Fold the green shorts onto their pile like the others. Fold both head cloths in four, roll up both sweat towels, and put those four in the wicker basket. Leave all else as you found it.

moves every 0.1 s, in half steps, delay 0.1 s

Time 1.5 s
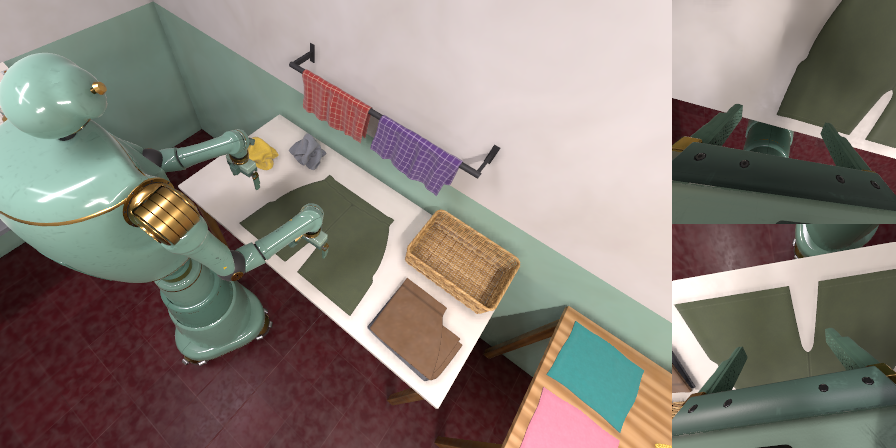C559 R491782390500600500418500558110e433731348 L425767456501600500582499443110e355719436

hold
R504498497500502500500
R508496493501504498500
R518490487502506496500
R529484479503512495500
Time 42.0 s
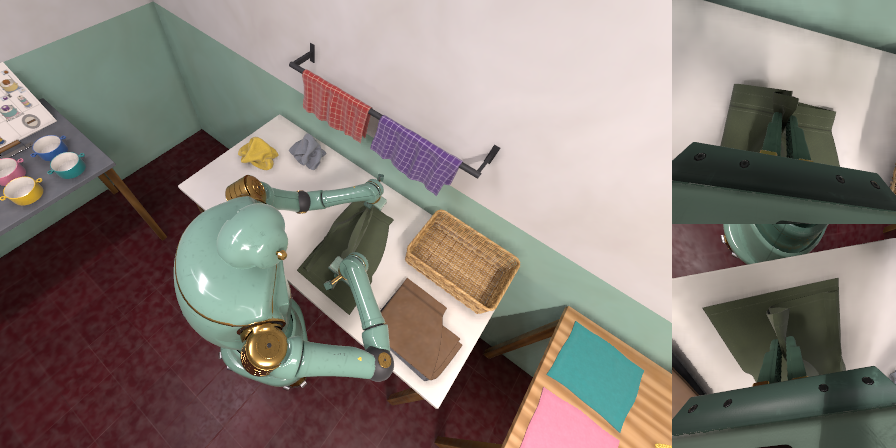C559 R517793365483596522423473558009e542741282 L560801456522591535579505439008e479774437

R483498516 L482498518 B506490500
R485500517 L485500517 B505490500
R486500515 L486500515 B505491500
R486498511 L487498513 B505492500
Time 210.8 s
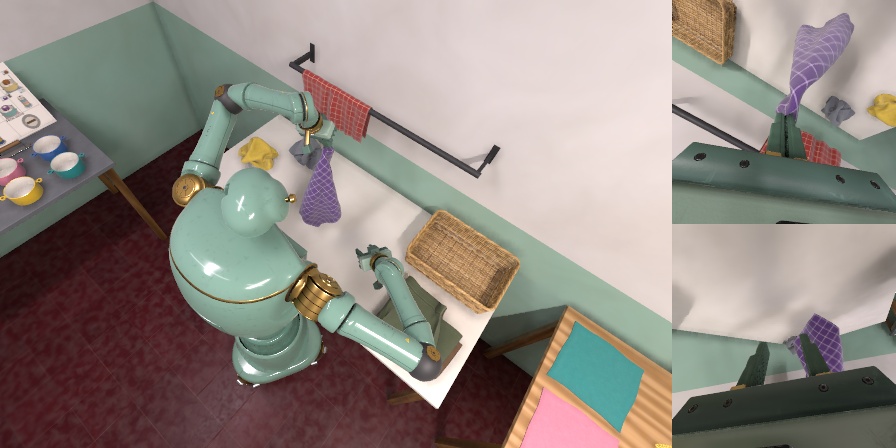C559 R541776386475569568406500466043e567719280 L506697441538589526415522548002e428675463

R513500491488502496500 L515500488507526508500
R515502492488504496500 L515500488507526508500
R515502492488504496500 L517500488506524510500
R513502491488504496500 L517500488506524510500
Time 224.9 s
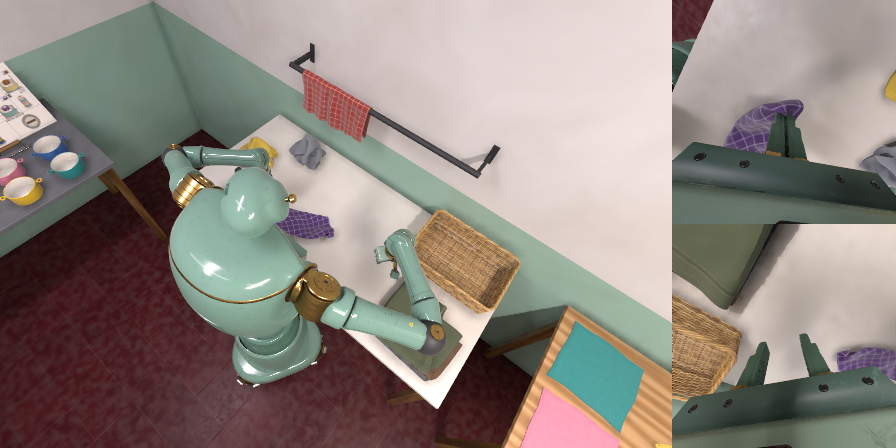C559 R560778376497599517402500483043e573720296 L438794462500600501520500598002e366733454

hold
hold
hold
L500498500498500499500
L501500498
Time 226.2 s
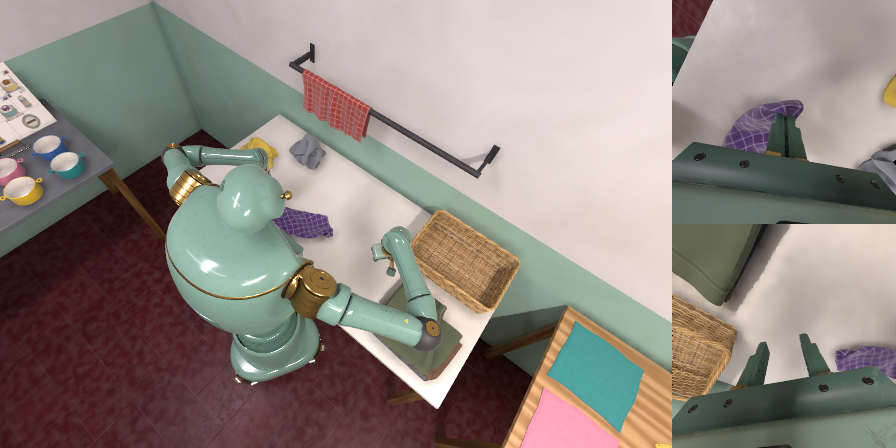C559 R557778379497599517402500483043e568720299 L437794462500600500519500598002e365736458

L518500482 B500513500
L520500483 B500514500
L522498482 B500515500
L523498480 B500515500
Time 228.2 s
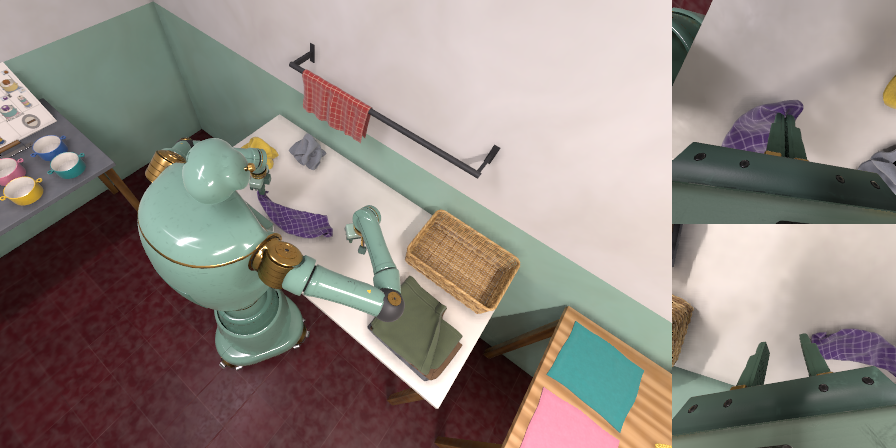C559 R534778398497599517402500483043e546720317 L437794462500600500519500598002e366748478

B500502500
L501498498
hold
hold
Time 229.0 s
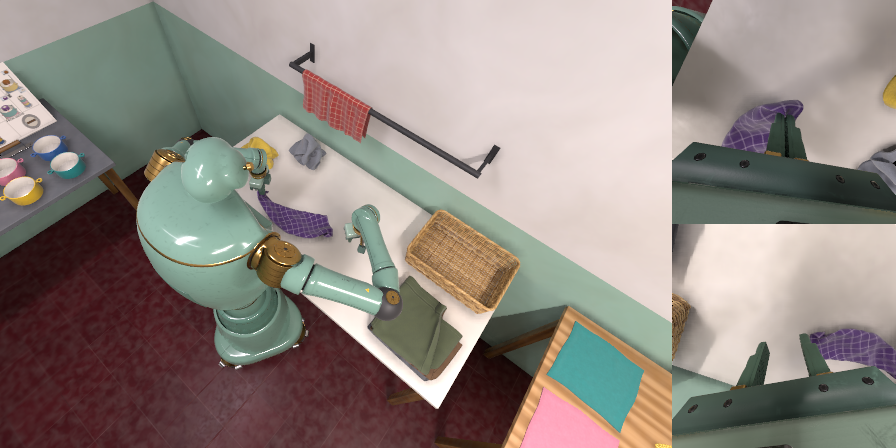C559 R534778398497599516402500480043e546720318 L437794462500600500520500598002e366748479

R497502501499482497500
R498502504497480496500
R497502505497478496500
R495502506497478496500
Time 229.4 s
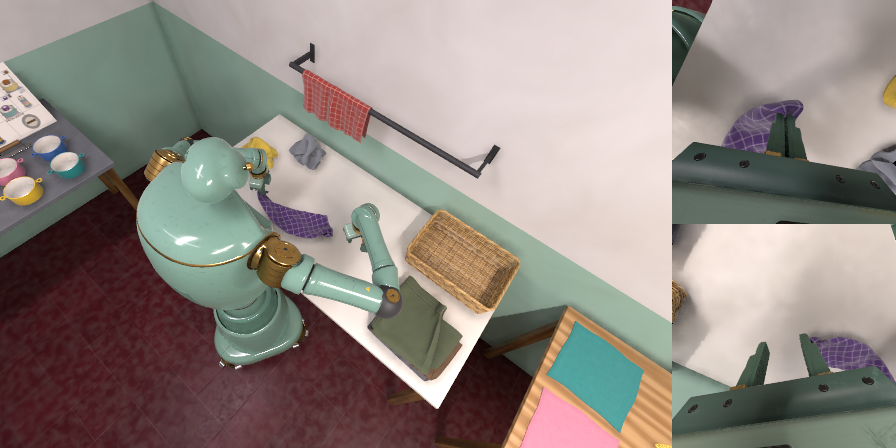C559 R534779399496599514407502464043e546721320 L437794462500600500519500598002e366748479

R493504505496478498500
R494506508496478498500
R495506511497478496500
R494506512499478497500
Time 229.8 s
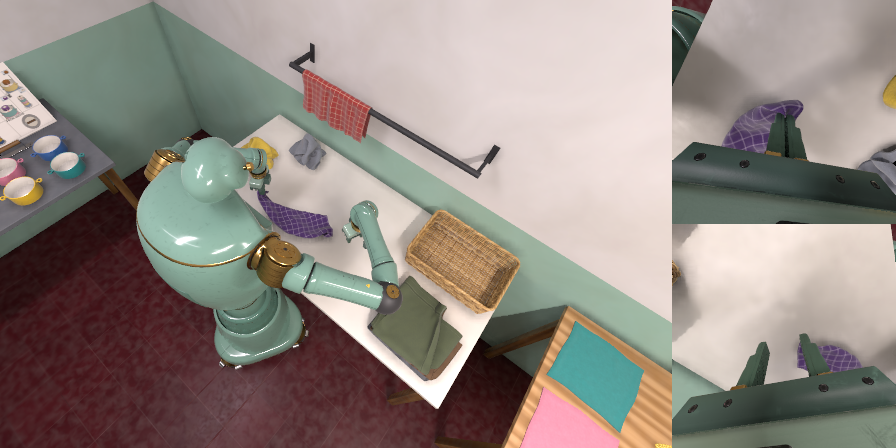C559 R532780401496599511414502449043e547723324 L437794462500600500519500598002e366748479

R491506513499478497500
R491508513497476496500
R492510516497476496500
R489510517496478498500
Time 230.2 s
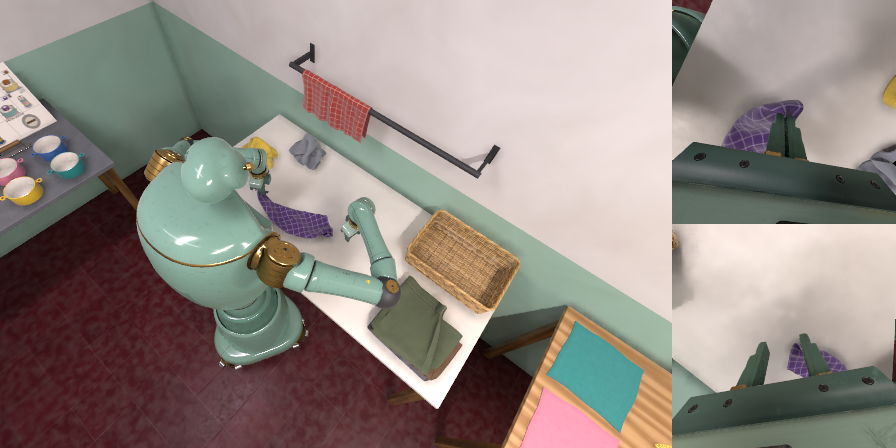C559 R530782404496600509425503434043e547725329 L437794462500600500519500598002e366748479

R489510517496478498500
R488510519499478497500
R488512519499478497500
R488512519497478496500
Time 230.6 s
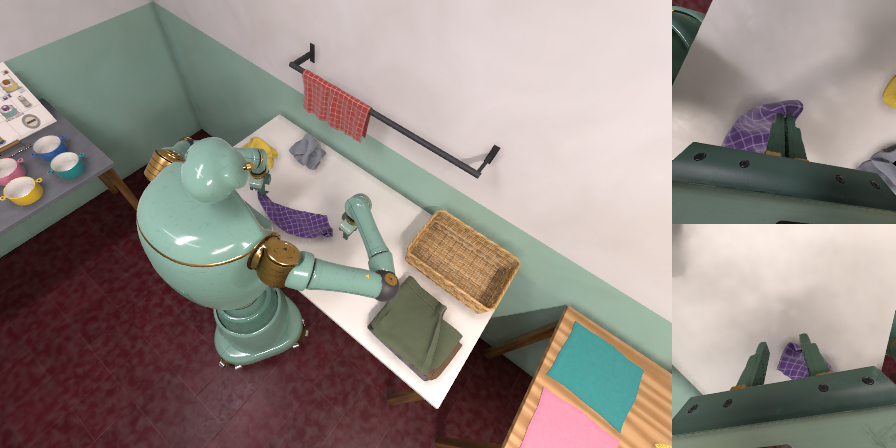C559 R528785408496600506437502422043e547728335 L437794462500600500519500598002e366748479

R487512521497478496500
R486512522497476496500
R486514522497476496500
R486514522499478497500
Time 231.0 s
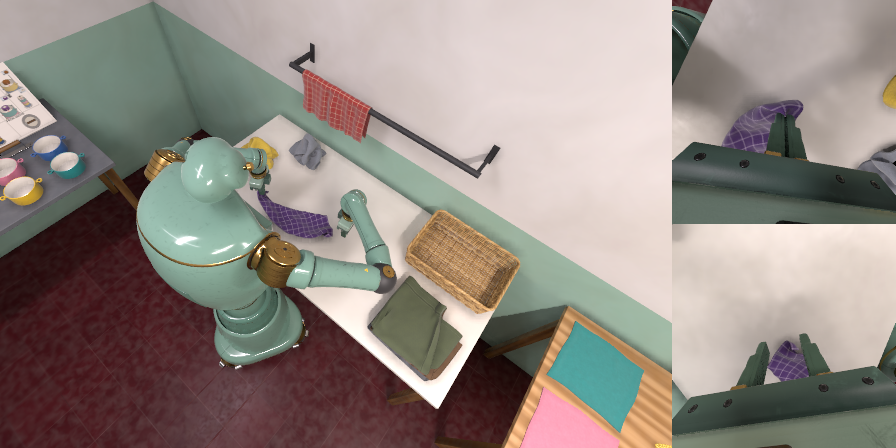C559 R525788413498600503453502412043e546731342 L437794462500600500519500598002e366748479

R486514522499478497500
R484514523496478498500
R485514526496478498500
R485514526499478497500
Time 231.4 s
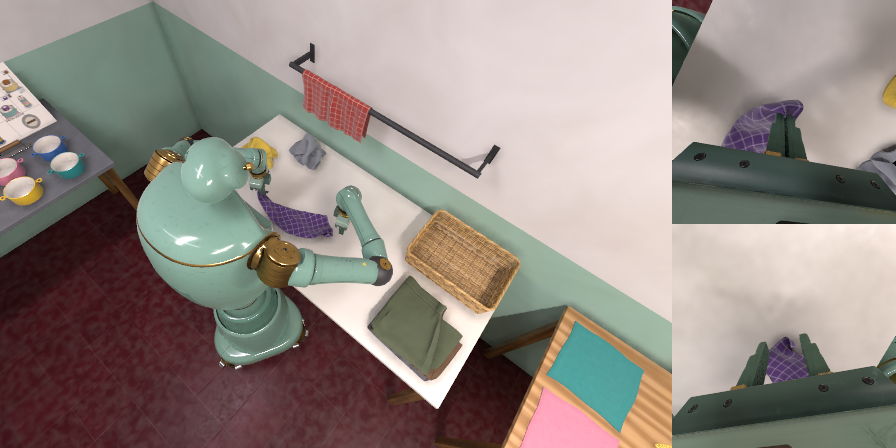C559 R522791419499600501468500405043e544733349 L437794462500600500519500598002e366748479

R485516526499482497500
R484516528499488497500
R479518532501492498500
R475522537500496500500
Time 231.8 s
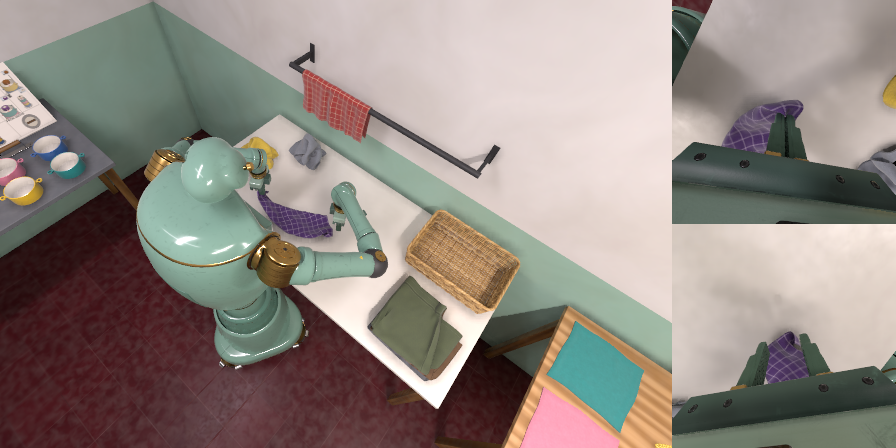C559 R519794424500600500478500402043e542736355 L437794462500600500519500598002e366748479

R472526542500498500500
R470528545500498500500
R471528548501496498500
R469528547
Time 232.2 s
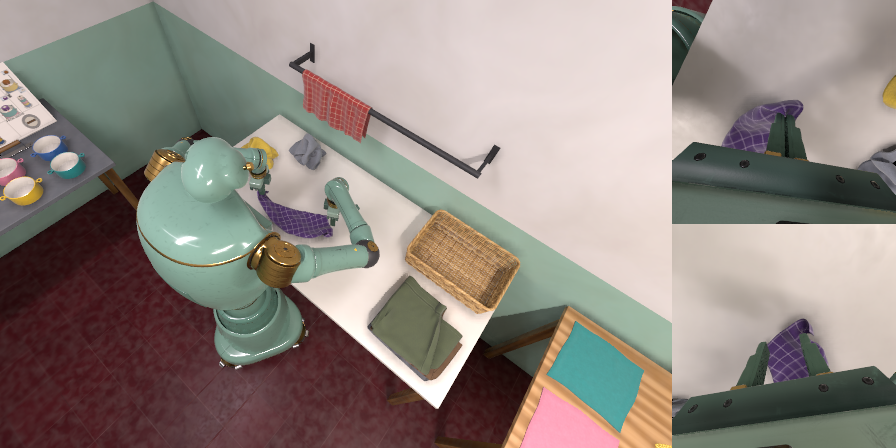C559 R512802435500600499481499402043e535741368 L437794462500600500520500598002e366748479

R473526540502498501500
R479520532502498501500
R485512521
R491506513
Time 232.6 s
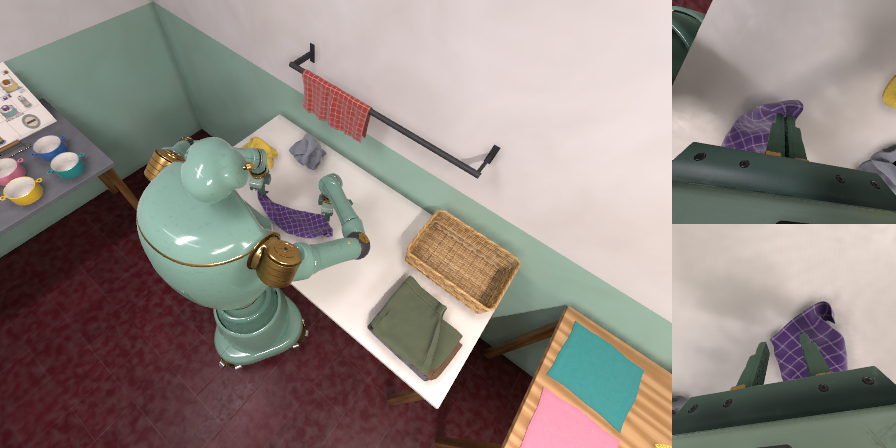C559 R507806443500600499482499402043e529743375 L437794462500600500520500598002e366748479

R497504505
hold
hold
hold
R496502500
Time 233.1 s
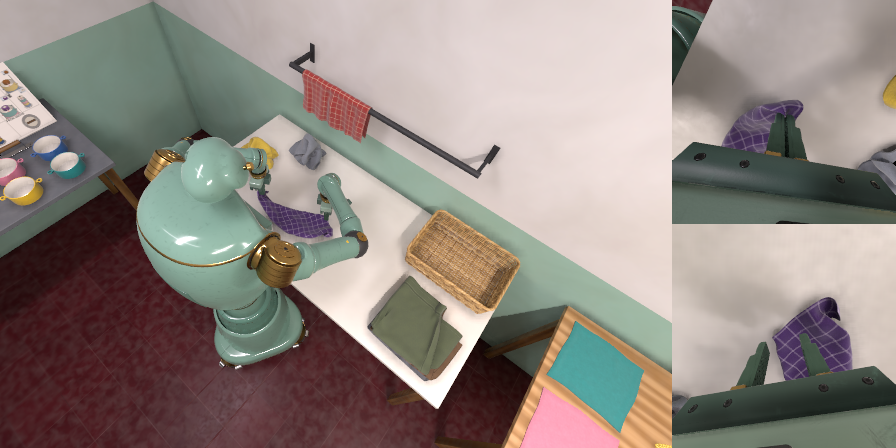C559 R507807444500600500482500402043e529744375 L437794462500600500519500598002e366748479

R492506503
R487512504
R481518506
R484522505
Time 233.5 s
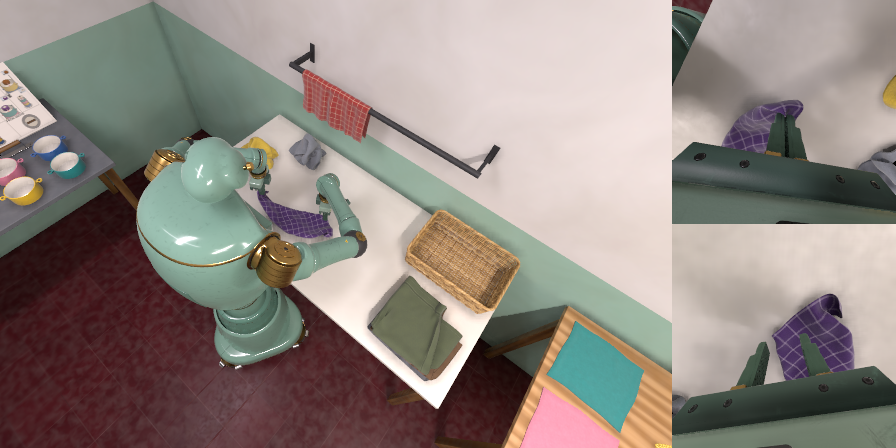C559 R504809444500600500482500402043e527745377 L437794462500600500519500598002e366748479

R487524504
R492526503
R496528503
R496528503
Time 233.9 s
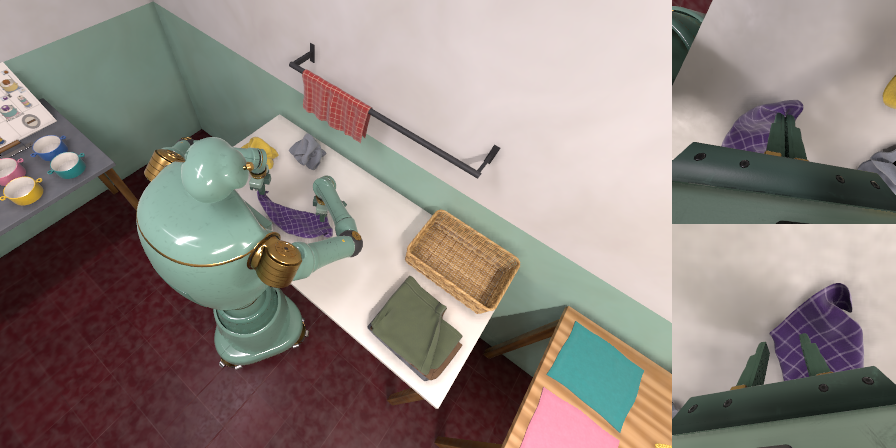C559 R502815445500600500482500402043e523748378 L437794462500600500519500598002e366748479

R497526501
R500520500
R500512500
hold
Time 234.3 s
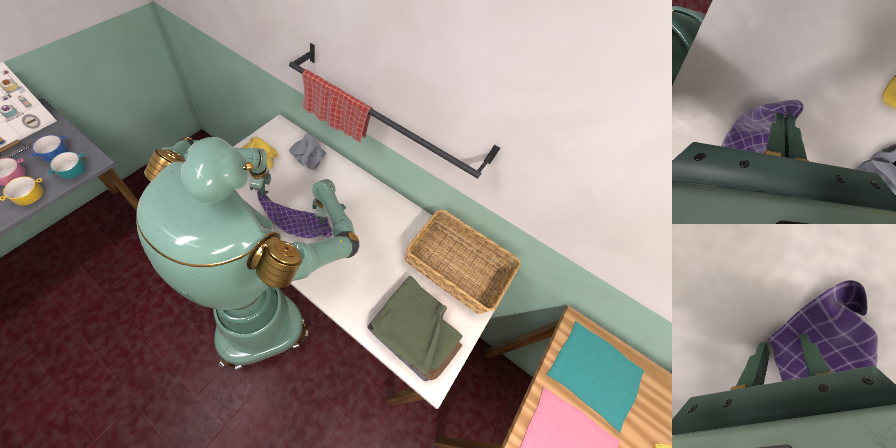C559 R502820446500600500482500402043e521750378 L437794462500600500519500598002e366748479

R498500499
hold
hold
R500502500
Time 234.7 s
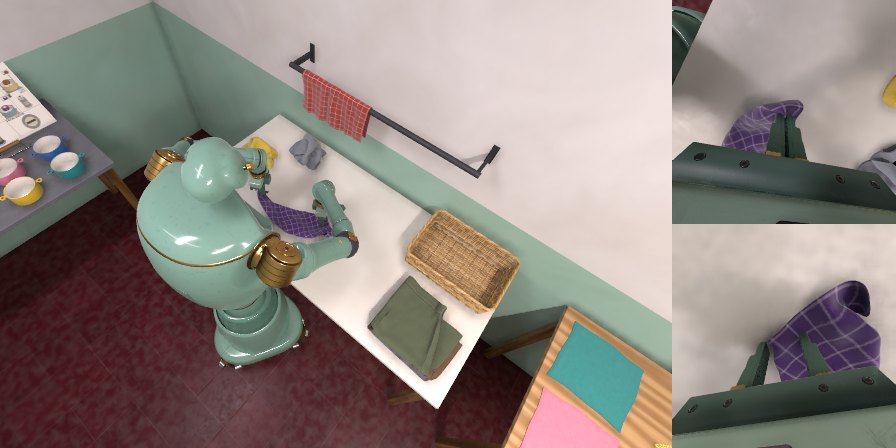C559 R502821446500600500482500402043e521750378 L437794462500600500519500598002e366748479

R500504500
hold
hold
R500504500500500500496
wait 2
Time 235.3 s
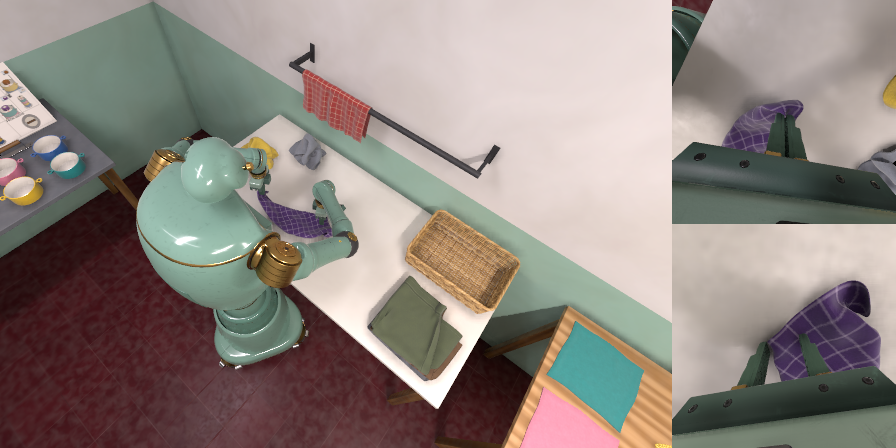C559 R502821446500600500482499402039e521750378 L437794462500600500519500598002e366748479

hold
hold
hold
R500504500501500498493
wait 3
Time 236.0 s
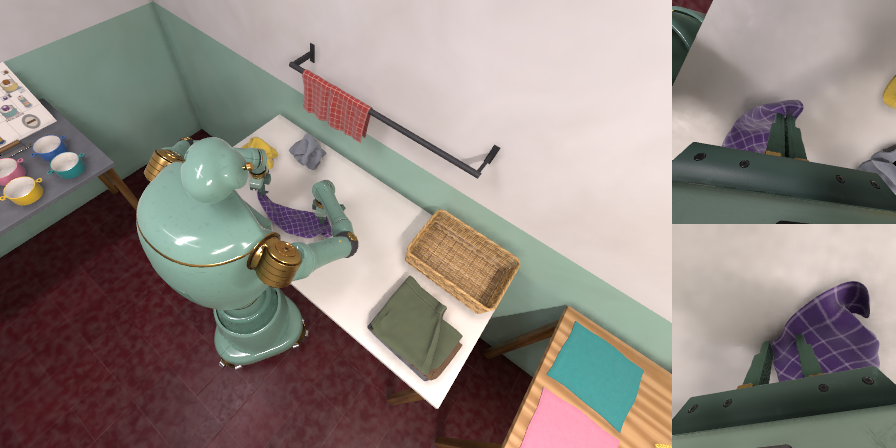C559 R502821446500600500482500402033e521750378 L437794462500600500519500598002e366748479

R501504498500500500495
hold
hold
hold
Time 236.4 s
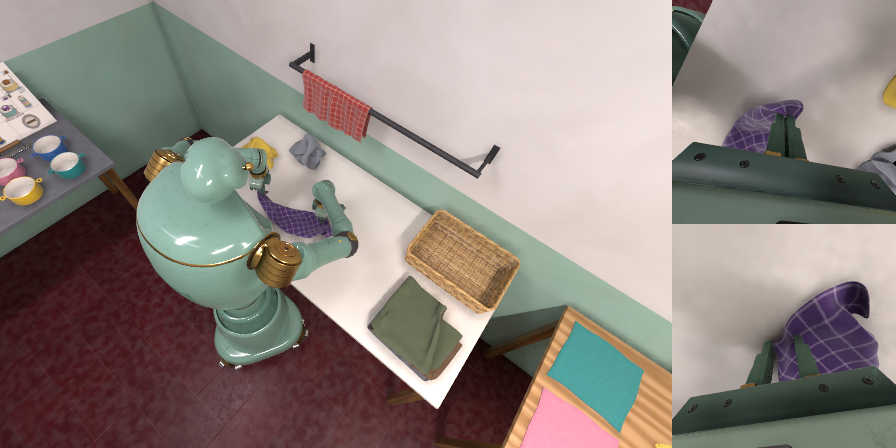C559 R502821446500600499482499402028e521750378 L437794462500600500519500598002e366748479

R501504498501500498494
hold
hold
hold
R500504500500500500494
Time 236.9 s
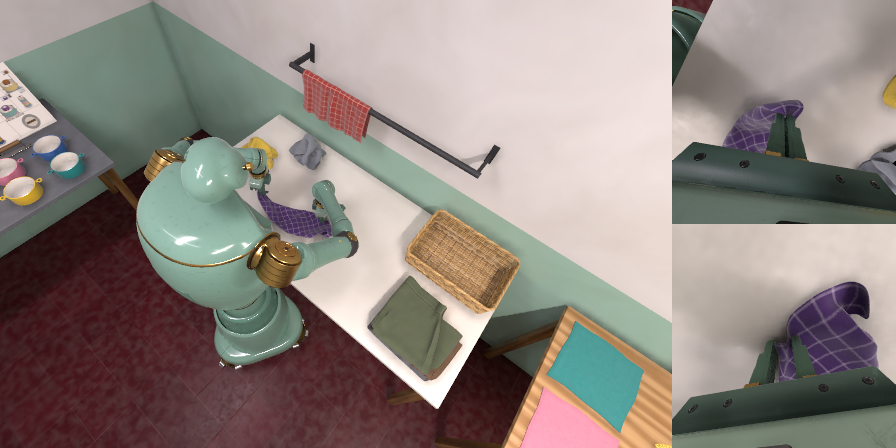C559 R502821446500600500482500402022e521750378 L437794462500600500519500598002e366748479

hold
hold
hold
R501504498500500500494
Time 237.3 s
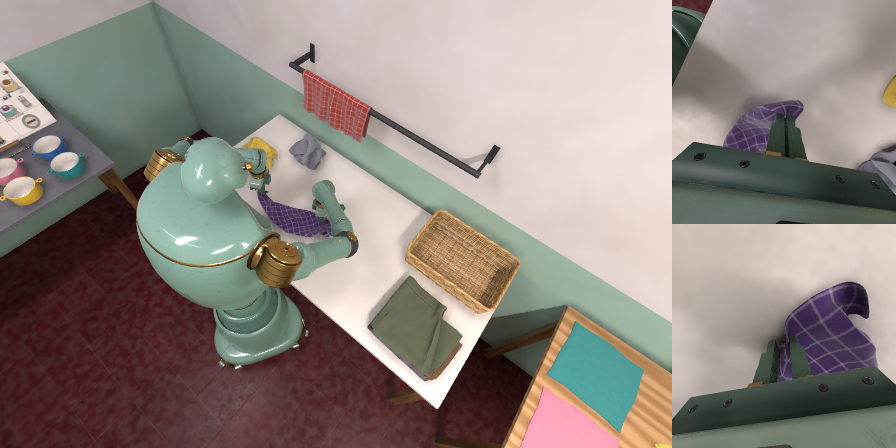C559 R502821446500600500482500402016e521750378 L437794462500600500519500598002e366748479

hold
hold
hold
R501504498500500500497
R501504498500500500497
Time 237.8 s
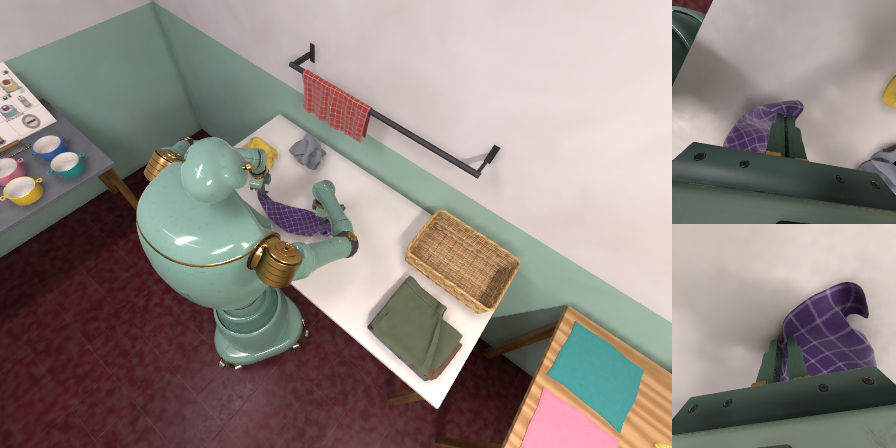C559 R502821446500600500483500402007e521750378 L437794462500600500519500598002e366748479

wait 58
R500500500
R500494500 L500498500
R500486500501500498495 L500496500
R500476500 L500494500
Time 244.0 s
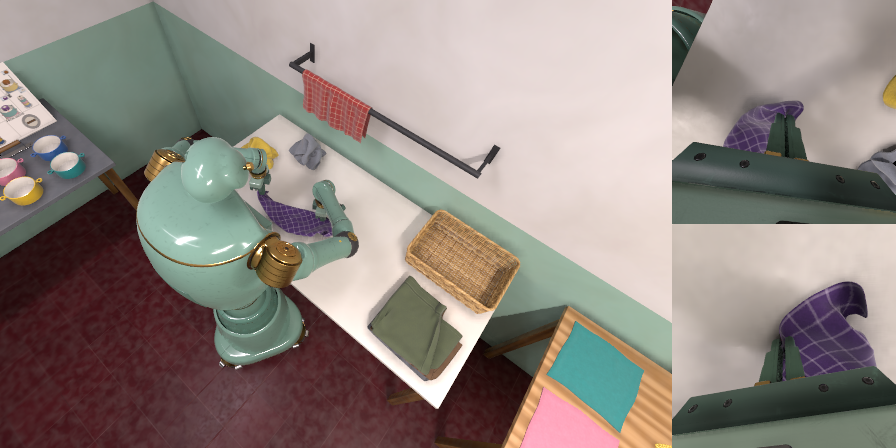C559 R502820446500600500482500402004e522749378 L437794462500600500520500598002e366748479

R502466501 L502492501
R503460504502500501500 L502490501
R505458507507500499500 L502490501
R504458509513500497500 L502490501
